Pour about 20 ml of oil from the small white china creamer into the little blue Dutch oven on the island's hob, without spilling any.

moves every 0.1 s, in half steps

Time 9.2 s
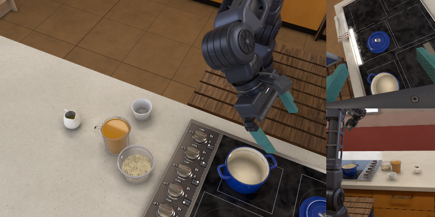C551 R567643352561572467443511418110e582584484

R500500500500500500474
R492502504
R479506512499502502500
R452514527499504502500
R422522545499508504500
R390532562499510504500
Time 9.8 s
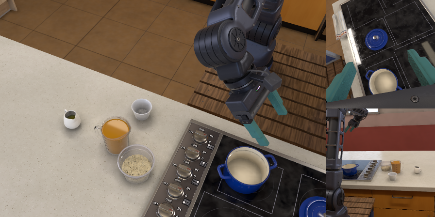C551 R561644355560572466442510419084e581583486

R366538575498512506500
R350546585498512506500
R344548589498514506500
R341550591498514506500
R341552591498514506500e465506512
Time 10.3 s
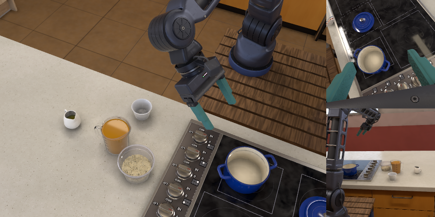C551 R534653370554574460435507425084e575583492

R341554591498512506500
R342554589500512507500
R342554589498512506500
R342556589499512504500
R342558589499512504500
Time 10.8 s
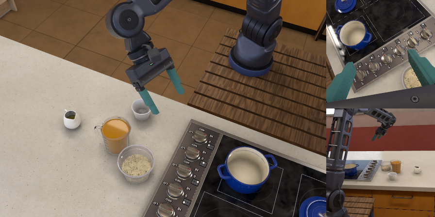C551 R506662385548575455429504430084e566585493

R342560589499512504500
R343562587499512504500e426532494
R343564587499512504500
R344566586499512504500
R346570587499512504500
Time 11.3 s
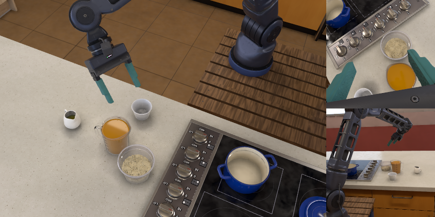C551 R473675404542576451423501436084e551591492

R345574584499512502500
R348578584499510502500
R349584579499510502500e396568498
R351588579500510503500e396574498
R358600573500510503500e395582497
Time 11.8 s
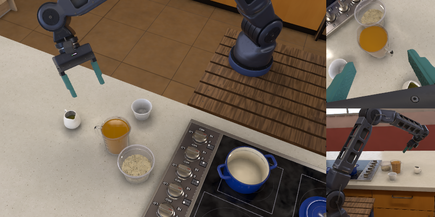C551 R443690419538576448419500441084e532603492

R364610568500510500500
R381620553500508500500
R405626538500508500500
R437614519
R467592506500504500500
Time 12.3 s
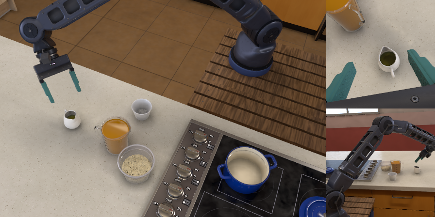C551 R421712429535576446416500446084e513620492

R487560498
hold
hold
hold
R500500500
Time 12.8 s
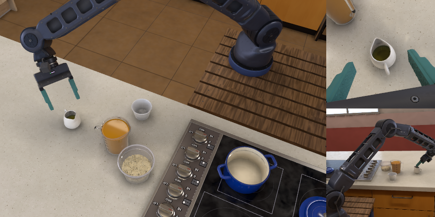C551 R420720429534576445415500447084e510624491

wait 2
R501504498
R503514495
R508530489
R513548482500496500500
R516560477e490524476
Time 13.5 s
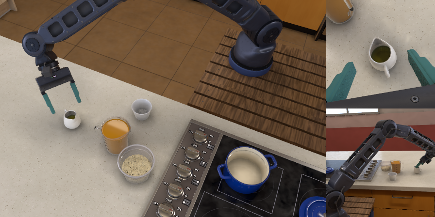C551 R421724427535576446416500446084e509625491

R517570475e488528475
R517568475500498500500
R515562479
R512550484
R506540487
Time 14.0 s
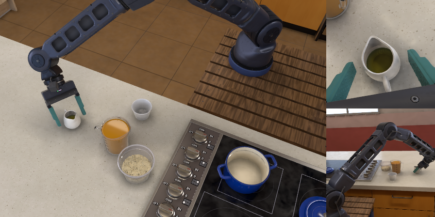C551 R424736423535576446417500445084e507629487

R503528492
R503516495
hold
R501502498500500500460
R500500500500500500460
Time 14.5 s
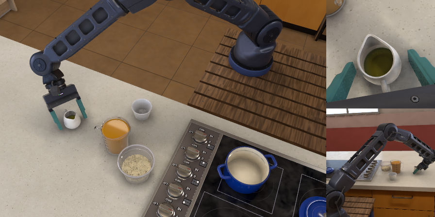C551 R424739422535576446417500445084e506631486

R500498500500500500460
hold
R500498500500500500460
R500500500500500500490
R500500500500500500490
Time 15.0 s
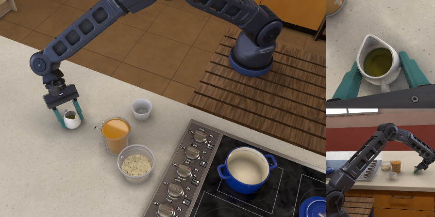C551 R424739422535576446417500445058e506631486

R500500500500500500490
hold
hold
hold
hold
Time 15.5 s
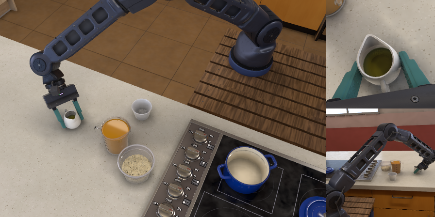C551 R424739422535576446417500445058e506631486

R500488500
R502472501
R504446501
R513420502
R532394503
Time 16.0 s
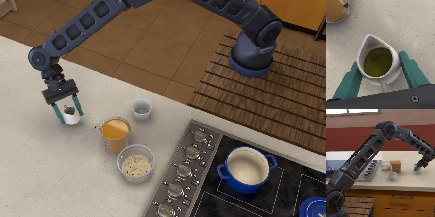C551 R425731423535576446416500445058e508627487

R555378505
R587378508
R616390509e607390522
R641416512e619388523
R657440513
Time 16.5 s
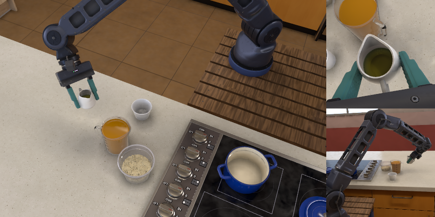C551 R444711424535576446416499445058e525608491

R666462514
R672478513
R673488507
R672494499
R670498478
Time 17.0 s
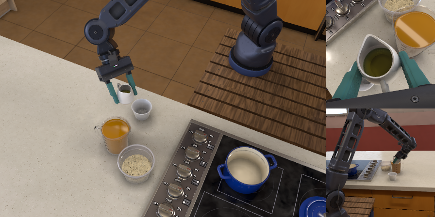C551 R477707425535576446416499445058e548591498

R665500457
R660500437e588462503
R655500426502498501500
R651498421507498505500
R650500420513500509500
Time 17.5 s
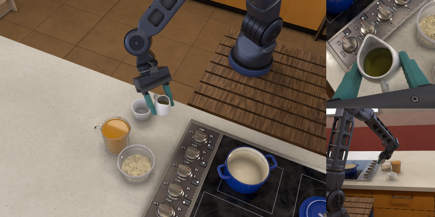C551 R507707413535578447417500445058e565583500

R648500418523500519500
R644502421533500526500
R639502422540500533500
R632502424545500537500e573488483
R624502428548500539500e561496472
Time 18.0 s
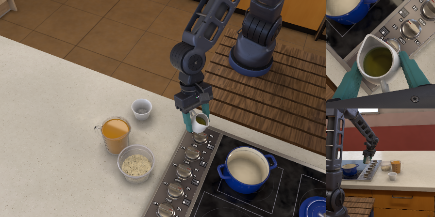C551 R534708398519593468417498444058e582579498

R616502433547500541500
R609502435547500541500
R604502439549500542500
R592502445546500540500
R579502453541502536500
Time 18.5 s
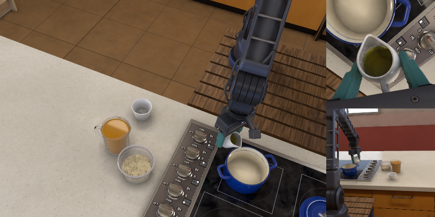C551 R555709386494600500418495442058e592581487

R560502464532502527500
R543502474523502519500
R526502484514500512500
hold
hold
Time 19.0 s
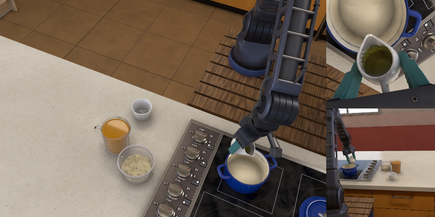C551 R562709382482598512419493442058e596584478

hold
hold
hold
hold
hold
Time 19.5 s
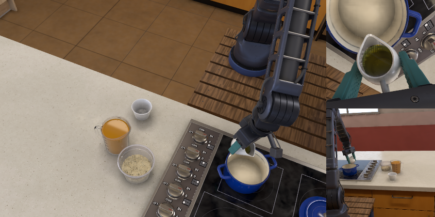C551 R562709382482598512419493442058e596584478

hold
hold
R499500502507500505500
R499502502511500508500
R500506503516500512500
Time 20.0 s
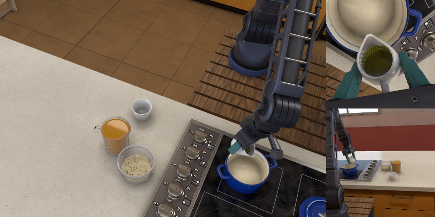C551 R562710382480597515419493442058e596584477

R500510503518500513500
R502510504518500515500
R502508504518500515500
R502504501518500515500
R499500502517500514500
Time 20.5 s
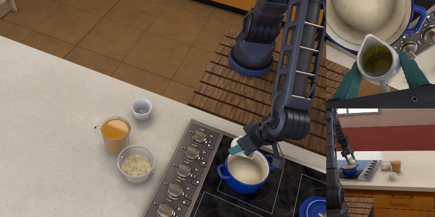C551 R562711383471592527420492441058e598587470

R500500500516500512500
R500500500515500510500
R500498500513500509500
R500498500512500511500
R500498500510500510500
